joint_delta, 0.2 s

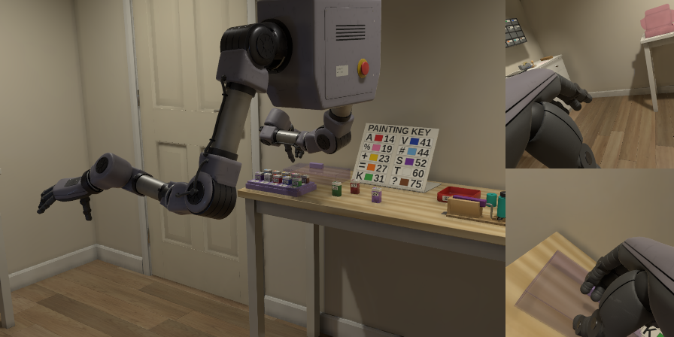R joints 22 16 68 -35 -80 81, 527 -543 103, 3 -24 -97, 13 -96 24, 25, tips 14 27 124, 22 67 125, 5 67 125, -11 40 66, -27 37 59. L joints -5 23 99 -10 -40 62, 532 435 123, 49 -8 -87, -72 -60 -34, 96, tips 15 12 123, 26 -105 124, 5 -106 125, -16 -106 122, -40 -102 103. Torso joints 681. Base. Camera -896 1216 572, 67 -71 -22, -73 -68 -3

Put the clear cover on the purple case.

R466563510558530499501t500500500i500500500m500500500r500500500l500500500 L500499500498500501500 B500500500
